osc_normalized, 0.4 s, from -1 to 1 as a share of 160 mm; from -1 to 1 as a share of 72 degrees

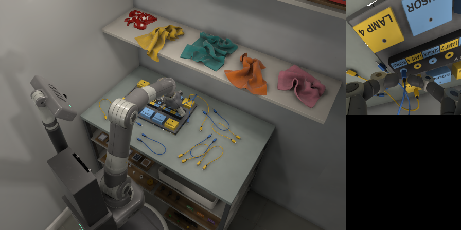R 632 170 77, 36 3 -93, 17 98 10, 14, tips 0 -20 158, 30 125 157, 0 18 160, -30 124 158. Base. Camera -233 -691 1381, 46 48 -74, 73 -69 0

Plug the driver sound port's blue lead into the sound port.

[-0.056, -0.128, 0.008, 0.078, -0.051, 0.220, 0.80, 0.000, 0.000, 0.000, 0.000, 0.000, 0.000, 0.000, 0.000, 0.000, 0.000, 0.000, 0.000, 0.000, 0.000, 0.000]
